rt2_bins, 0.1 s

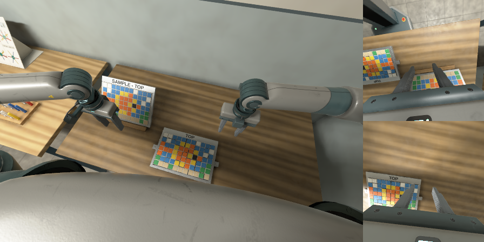R 424 -152 159, 0 1 -100, -13 -99 -1, 60. L 366 344 183, 0 0 -100, 13 99 0, 60. Base. Head 9 62. Camera 119 11 770, 47 7 -88, 15 -99 0

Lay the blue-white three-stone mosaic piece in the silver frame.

0 131 113 132 128 128 128 136 128 128 128 128 128 128 135 128 128 128 128 128
